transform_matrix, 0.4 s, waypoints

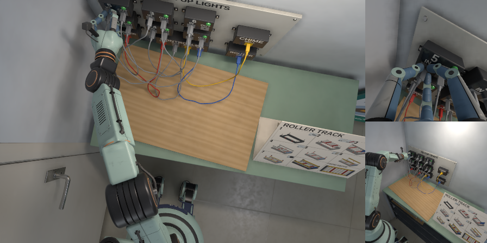R 712 311 1182, 94 18 -29, 15 -98 -12, 11, tips 0 -14 148, 9 5 146, -13 10 147. Base. Camera 347 27 2015, 8 -1 -100, 17 -98 2
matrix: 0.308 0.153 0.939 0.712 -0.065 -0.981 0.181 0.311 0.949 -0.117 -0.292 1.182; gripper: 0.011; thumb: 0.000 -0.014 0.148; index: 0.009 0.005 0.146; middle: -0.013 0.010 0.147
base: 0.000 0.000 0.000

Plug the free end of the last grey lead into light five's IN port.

matrix: 0.307 0.153 0.939 0.720 -0.065 -0.981 0.182 0.312 0.950 -0.117 -0.291 1.181; gripper: 0.000; thumb: 0.000 -0.010 0.146; index: 0.008 0.004 0.145; middle: -0.010 0.006 0.146
